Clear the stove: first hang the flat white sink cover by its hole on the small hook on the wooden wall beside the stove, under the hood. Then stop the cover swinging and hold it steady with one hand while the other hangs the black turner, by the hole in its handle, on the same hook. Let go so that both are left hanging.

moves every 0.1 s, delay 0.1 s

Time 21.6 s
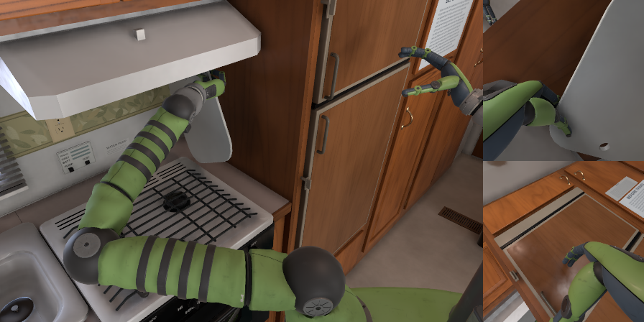C535 R604581462402494520520460589118t515472641i523610644m506610644e689546361 L474600506469497595405499469003t514466646i522448644m505447645e437628361

hold
hold
L502499501501500501500t501458490i495529484m500518489
hold
L503499503
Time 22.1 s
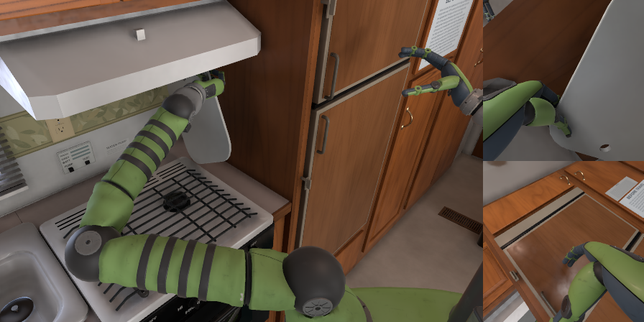C535 R604581462402494520520460589118t515472641i523610644m506610644e689546361 L473600507469497595405500469003t513466646i523448644m506447645e437628362

L505498508502502500500e500504505
L510498515502503500500e501504514
L515497523503504499500t502458490i493527485
L518498527503504499500
L519499526
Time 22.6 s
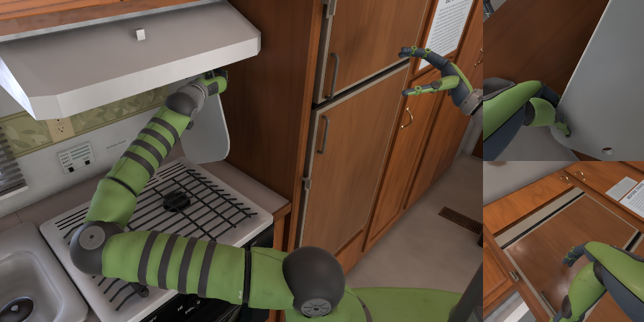C535 R604581462402494520520460589118t515472641i523610644m506610644e688546361 L476599511472495596404502472003t512466646i524449644m507446645e437630366

L518501521t504458490
L515505515
L510507510
L506509506
L504510504
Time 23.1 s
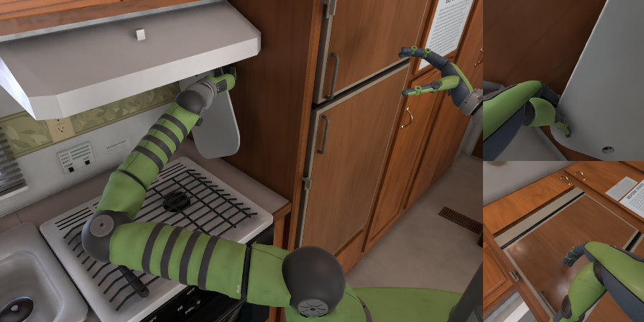C535 R604581462402494520520460589118t515472641i523610644m506610644e689546361 L482601518473494596404503474003t513466646i524449644m507446645e439632376

L503512502
L502513502t505458490m498519488
L502515501499500500500
L502518500e498505492
L502522500498500499500e498502491
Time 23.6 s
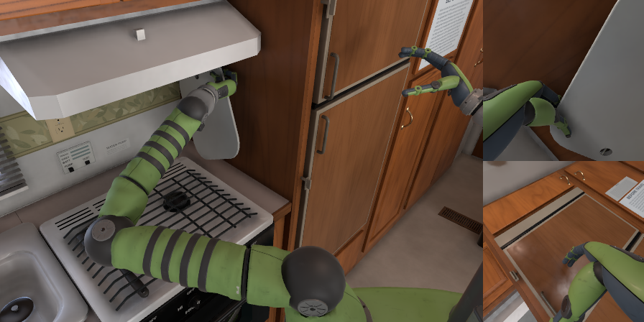C535 R604581462402494520520460589118t515472641i523610644m506610644e689546361 L483605519473494596404503474003t513466646i524449644m506447645e439636377

L502525499497500498500
L501528500496500498500
L500528501496500498500t507458491m499520488
L499526502496500498500
L499521502e499504494
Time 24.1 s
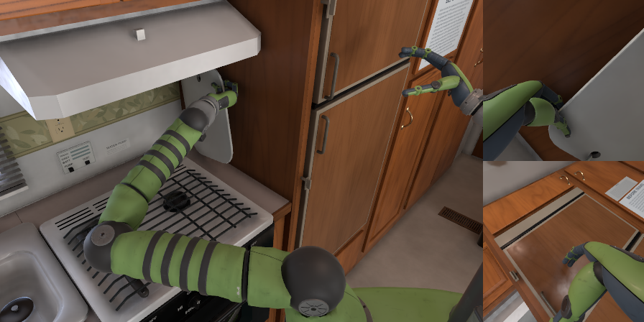C535 R604581462402494520520460589118t515472641i523610644m506610644e689546361 L483615518474498596404504474003t512465646i524449644m507446644e438639375

L500514502497500498500e499499495
Lt510458490e499497495
hold
hold
L501500501500500501500
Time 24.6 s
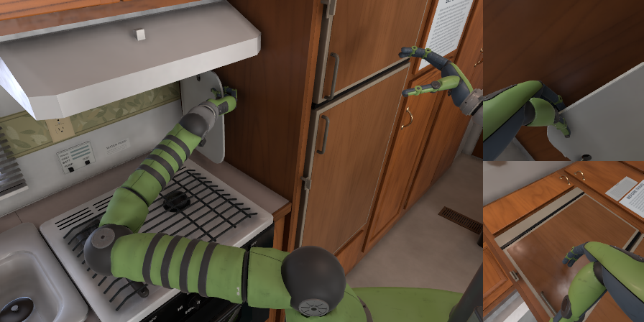C535 R604581462402494520520460589118t515472641i523610644m506610644e688546361 L482619519474499597404505474003t511466646i524449644m507447644e438641374

Lt511457490i494528483
hold
hold
hold
L500502501499500499500t507476497i498516492m499511494
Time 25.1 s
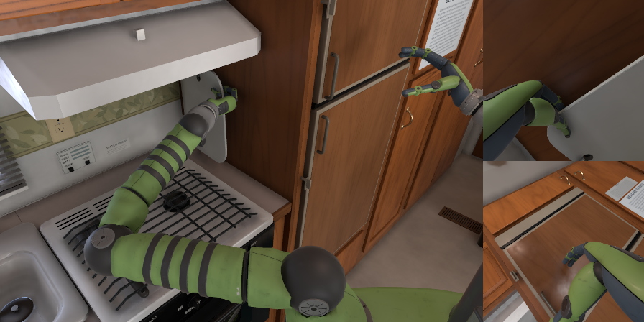C535 R604581462402494520520460589118t515472641i523610644m506610644e688546361 L483619519474498597404504474003t511466646i522449644m507447644e438641374

Lt501498500i500502500m500501500
Lt500501500i500499500m500499500
Lt499501500i499499500m500499500
Lt500501500i499499499m500499499
Lt500502500i499498499m500498499
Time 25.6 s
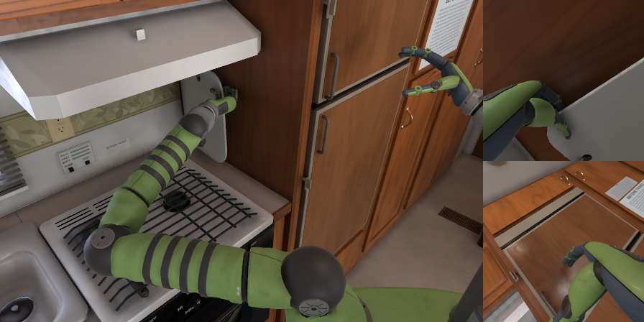C535 R604581462402494520520460589118t515472641i523610644m506610644e688546361 L482619519474499597404505474008t511468646i522446645m507444645e438641374

Lt501508500i500495498m499495499
Lt503508500
Lt503506500m499498500
Lt502502500i501500500m499502500
L503500498499500499500
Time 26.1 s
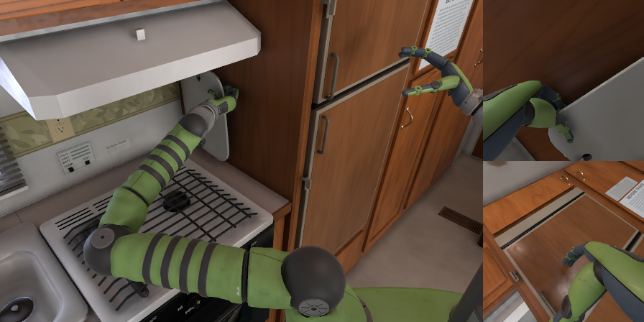C535 R604581462402494520520460589118t515472641i523610644m506610644e688546361 L482619519474499597404505474020t514475646i522441643m506440644e438640374

L507498492498499499500m500502500
L510495479497499499500i500501500e497496483
L511491463497499501500m500501500e495489467
L507496451495498505500m500502500
L500512447491497510500m500504499
